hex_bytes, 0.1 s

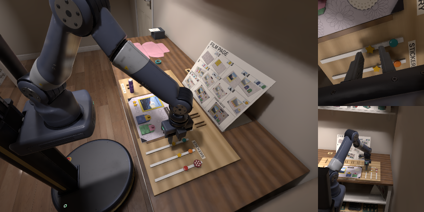R 73 536 326, 0 100 0, 94 0 35, 32. Base. Camera 594, 1 72 70, 100 -1 0

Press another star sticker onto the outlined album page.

7F87F884A800800800B5D800800800
